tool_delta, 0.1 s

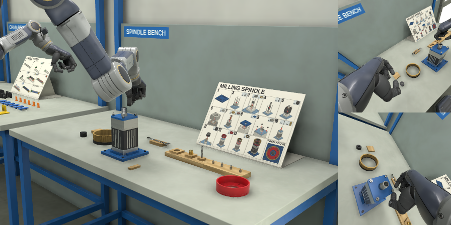R -146 329 1548, 0 100 -1, 12 1 99, 7, tips 17 31 106, 18 63 108, 6 43 74, -10 40 66, -22 39 59. L -459 230 1775, 18 94 -29, -86 1 -51, 8, tips 18 -30 106, 18 -64 108, 6 -43 74, -10 -40 66, -21 -39 59. Base. Camera 1382, 0 22 98, 100 -1 0

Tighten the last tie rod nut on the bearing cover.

R498504498500500473499t500500500i500500500m500500500r500500499l501500499 L500500500500500500501t500500500i499500500m500500500r500500499l500500500 B500500500
